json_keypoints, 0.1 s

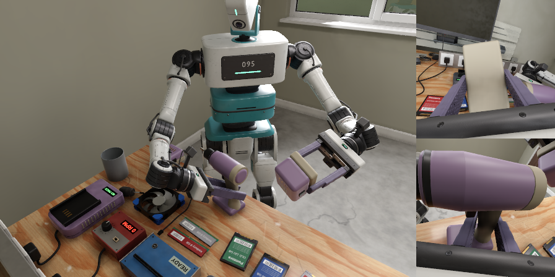R 557 -109 62, -12 87 -48, 96 22 17, 34. L 667 27 207, 45 -89 -6, -82 -44 37, 76. Camera 1210 -236 693, -84 5 -54, 9 99 -4
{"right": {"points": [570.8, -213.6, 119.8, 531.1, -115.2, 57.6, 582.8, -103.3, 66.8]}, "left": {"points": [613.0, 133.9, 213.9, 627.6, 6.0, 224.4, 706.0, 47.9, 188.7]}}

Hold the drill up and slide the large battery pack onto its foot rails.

{"right": {"points": [571.5, -212.3, 164.4, 547.4, -109.4, 106.6, 566.7, -105.2, 109.5]}, "left": {"points": [590.5, 133.3, 217.5, 615.8, 9.0, 228.9, 686.6, 50.7, 204.9]}}
